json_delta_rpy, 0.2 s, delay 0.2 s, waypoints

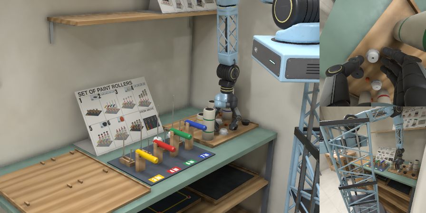R 175 -544 52, 0 0 -100, 99 -12 0, 48, tips 0 -37 175, 30 35 178, 0 35 178, -30 35 178. Base. Camera 507 1262 750, 0 -95 -32, -100 0 1

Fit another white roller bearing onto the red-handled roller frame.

{"arm": {"position": {"x": 0.5, "y": -0.7, "z": -11.3}, "rotation": {"roll": -0.1, "pitch": -0.1, "yaw": 0.0}, "thumb": {"thumb_x": 0.0, "thumb_y": -0.2, "thumb_z": -0.1}, "index": {"index_x": 0.0, "index_y": 0.5, "index_z": 0.6}, "middle": {"middle_x": 0.0, "middle_y": 0.1, "middle_z": -0.1}, "ring": {"ring_x": 0.0, "ring_y": 0.5, "ring_z": 0.7}}}
